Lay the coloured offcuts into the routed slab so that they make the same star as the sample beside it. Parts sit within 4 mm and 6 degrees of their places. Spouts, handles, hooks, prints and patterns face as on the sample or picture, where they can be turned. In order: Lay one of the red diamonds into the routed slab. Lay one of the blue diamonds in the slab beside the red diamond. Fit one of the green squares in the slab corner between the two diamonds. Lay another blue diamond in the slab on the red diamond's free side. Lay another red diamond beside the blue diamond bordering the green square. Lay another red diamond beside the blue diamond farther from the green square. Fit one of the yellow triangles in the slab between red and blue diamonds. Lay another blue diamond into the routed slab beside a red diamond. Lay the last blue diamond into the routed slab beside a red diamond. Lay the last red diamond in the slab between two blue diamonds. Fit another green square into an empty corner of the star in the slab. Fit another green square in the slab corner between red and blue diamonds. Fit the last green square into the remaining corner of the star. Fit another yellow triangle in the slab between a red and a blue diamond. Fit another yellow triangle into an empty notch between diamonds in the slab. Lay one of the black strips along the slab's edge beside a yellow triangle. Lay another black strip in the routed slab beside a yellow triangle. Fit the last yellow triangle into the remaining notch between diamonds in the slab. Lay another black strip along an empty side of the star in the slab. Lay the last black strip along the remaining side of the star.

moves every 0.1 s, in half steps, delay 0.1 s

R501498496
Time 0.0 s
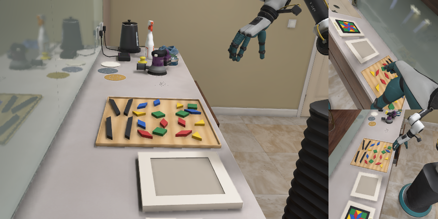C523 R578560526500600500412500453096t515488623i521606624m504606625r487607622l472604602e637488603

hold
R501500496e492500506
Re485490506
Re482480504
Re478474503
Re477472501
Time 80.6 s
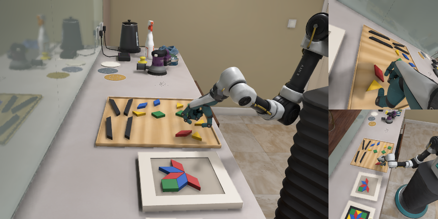C523 R538626518500600499410500544023t517521606i517574607m506544574r490540566l478539560e624613537

R535512596503526499500
R529518582502524501500
R523520565500518500500
R516520546500514500500
R511516529
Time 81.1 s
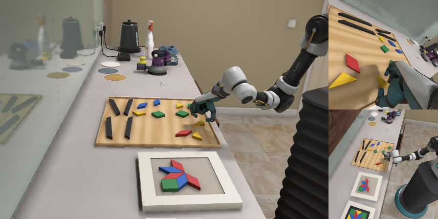C523 R544630539499600499421500561023t517521606i517574607m506544574r490540566l478539560e628611564

R508512515503506499500
hold
hold
hold
hold
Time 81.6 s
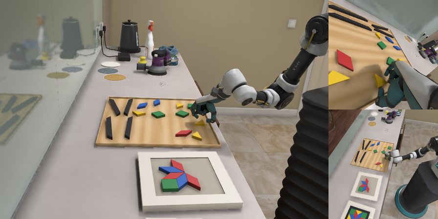C523 R546633542500600500423500564023t517521606i517574607m506544574r490540566l478539560e629609569

hold
hold
R499498496
hold
hold
R499498497
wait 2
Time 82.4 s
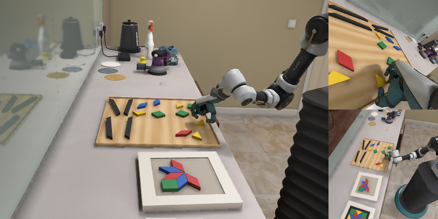C523 R545633542500600500423500564023t517521606i517574607m506544574r490540566l478539560e629609568

R501504496
R501512496
R501516496
R501514498
R501510498
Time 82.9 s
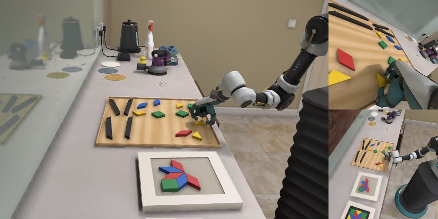C523 R545635542500600500423500564023t517521606i517574607m506544574r490540566l478539560e630610567

hold
hold
R501498498
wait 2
Rt500505500i500496500
hold
Ri500496500
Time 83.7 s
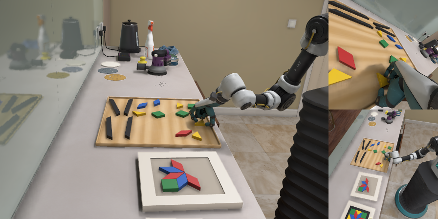C523 R545637542500600500423500564022t517521606i517573607m506544574r490540566l478539560e630610567

Ri501496501
Rt501502500i501496501
Rt500497500i500495500
Rt500499499i500499499
Rt500501499i500499499m500500498r500500498l501501498
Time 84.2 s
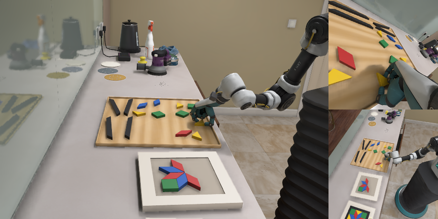C523 R545637542500600500423500564017t517524606i517566608m506544574r490540566l478539560e630610567

Rt500504499i500499499m500500497r500500497
Rm500500497l501500497
Rm500500497r500500497l500500498
Ri500497500m500500497l500500498
Rt500501500r500501498
R501496498
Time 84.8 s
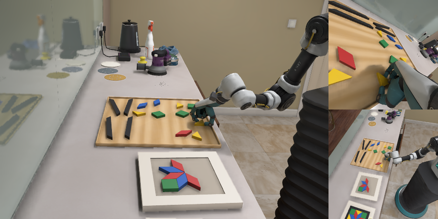C523 R545637542500600500423500564015t517526606i517567608m506544569r490540562l479540556e630610567

R501486498
R499474496499498502500
R495460484499496502500
R491452470500492500500
R481452445500488500500t500503499i501497498
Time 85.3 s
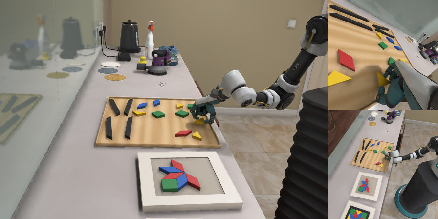C523 R545633541500600500422500563014t517526607i517566608m506544568r490541561l479540556e629610567

R472462427501484498500i500497499l500501499
R464474408499480497500
R461482398499476497500t500504501i500496501m500500506r500499505l500499504
R460490394499474497500
R461494392499474497500t501504501i501496501
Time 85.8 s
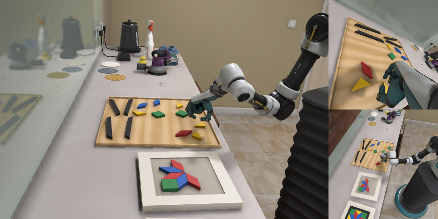C523 R537625521501600499413502549007t517530606i518561608m506543571r490540563l478539557e621613539

R461496396498476499500t501503500i501495500
R473496430498484499500t500503500i500495500
R489498469t500503500i500495500
R501498496t500503500i501495500
Rt500503500
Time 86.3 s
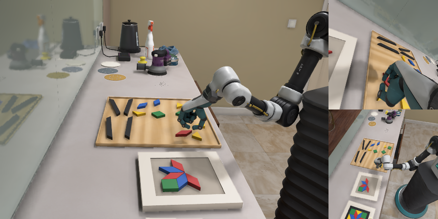C523 R530624504503600499407503537000t518535607i519555608m506544574r490540566l478539559e617610525

Rt500503499
Rt500503500
R504496501t500494500i498511500
R509498511500506500500t499485499i497522499
R516498529500510500500
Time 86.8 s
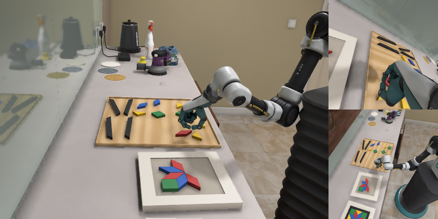C523 R531624504503600498407503537000t518535607i519557608m506544574r490540566l478539559e618610526

R524500546502516501500t499488500
R530498561501522503500
R538502576501530503500
R543504586501532503500
R544512589503532503500
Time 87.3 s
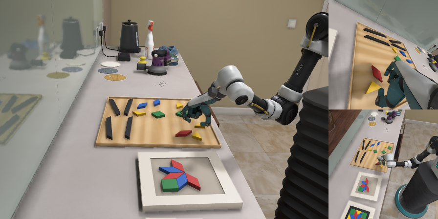C523 R537625518501600499415502553023t517520607i517574607m506544574r490540566l478539559e621613535

R539518579504530501500
R533524564502524501500
R524524546502518501500
R517520531502512501500
R509514516500508500500
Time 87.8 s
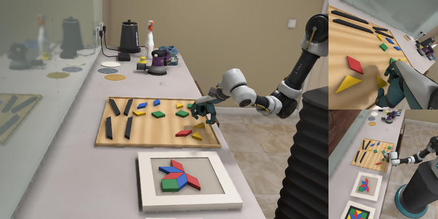C523 R545631535500600500428500569023t516520606i517574607m506544574r490540566l478539559e627613553

R504508506
R502502501
hold
hold
R499504496503500499500
R499514496
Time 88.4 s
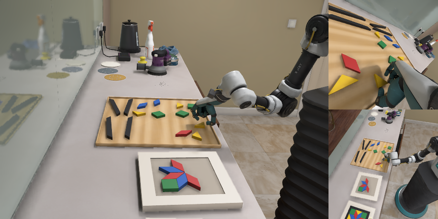C523 R545632537500600500430500571023t516520606i517574607m506544574r490540566l478539559e629613556

R499518496
R501516498
R503510499
R503504499
R501500498
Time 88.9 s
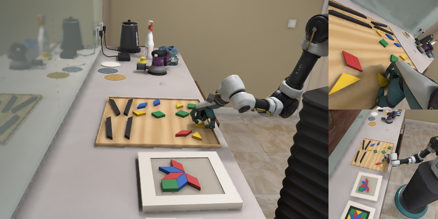C523 R545637536501600501430500571023t516520606i517574607m506544574r490540566l478539559e630613555

hold
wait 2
Rt500505500i500496501
hold
Ri500495500
Rt501502500i501495500
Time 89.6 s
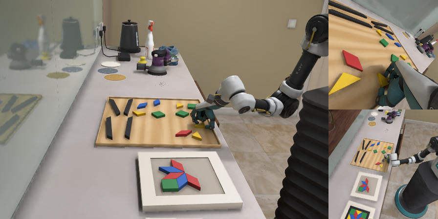C523 R545637536500600501430500571018t517524607i517570608m506544574r490540566l478539559e630613555

Ri501495500
Rt500498500i500499500
Rt499500499i500499499m500500498r500500499l501500499
Rm500500497r500500497l501501498
Rt500503499i500497499m500500497l501500497
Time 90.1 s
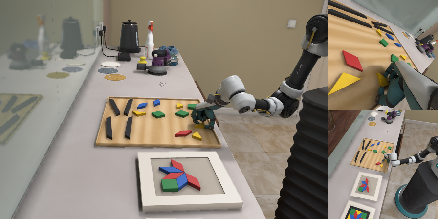C523 R545637536500600501430500571017t517524607i517567608m506544574r490540566l479539559e630613555

Rm500500497r500500497l500500498
Rm500500497r500501498l500501498
Rr500501498
hold
R501494498
R501484498
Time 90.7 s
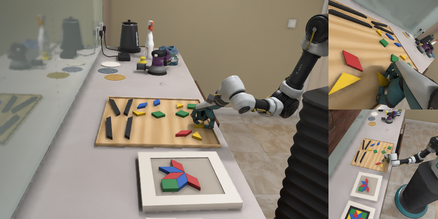C523 R545637536500600501430500571015t517526606i517567608m506544569r490541561l479540555e630613555

R499470496
R495458484500496500500
R488452466500490500500
R478454440500482500500
R470462420500478500500
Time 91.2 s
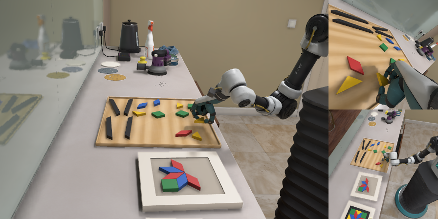C523 R543628531500600500425500567015t517526606i517567608m506544569r490541561l479540555e625613548

R461474402499474497500
R456484392499470497500
R454492387499468497500
R455496390499468497500
R457496390497470497500
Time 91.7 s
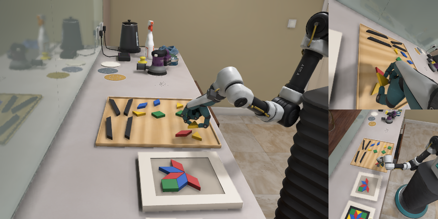C523 R533625508503600500413502549015t517526606i517567608m506544569r490541561l479540555e620612528

R457496389497468497500
R457498389497468497500
R457498390498468499500
R456498388498470499500
R457496390499470497500
